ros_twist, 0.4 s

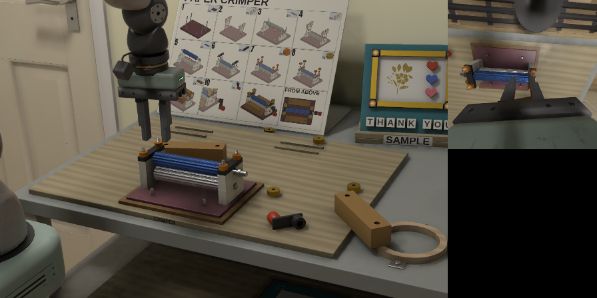R 376 -113 132, 1 0 -100, -16 99 0, 27. Camera -659 -831 611, 81 45 -38, 47 -88 -5

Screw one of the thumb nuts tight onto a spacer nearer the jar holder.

twist: {linear: {x: 0.105, y: -0.232, z: -0.003}, angular: {x: 0.01, y: 0.00, z: 0.70}}
gripper: {position: 0.036}
